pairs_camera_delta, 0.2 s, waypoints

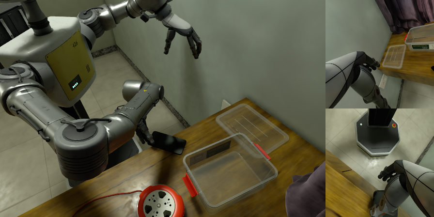R -64 134 829, 43 90 10, -36 7 93, 81, tips 11 3 134, 25 100 137, 6 101 135, -11 101 131. L 70 -215 775, 8 70 71, -96 -13 24, 104, tips 9 10 133, 25 -112 135, 6 -113 135, -11 -113 131. Camera 684, -8 -70 -71

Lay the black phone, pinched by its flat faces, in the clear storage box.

R: position x=+11 y=+0 z=-1 rotation rx=-13.9 ry=+4.4 rz=-7.8 grip=-13 thumb thumb_x=+1 thumb_y=+9 thumb_z=+0 index index_x=+0 index_y=-3 index_z=-1 middle middle_x=+0 middle_y=-11 middle_z=+0 ring ring_x=+0 ring_y=-11 ring_z=+0 | L: position x=+0 y=+0 z=+0 rotation rx=-0.1 ry=+0.0 rz=+0.0
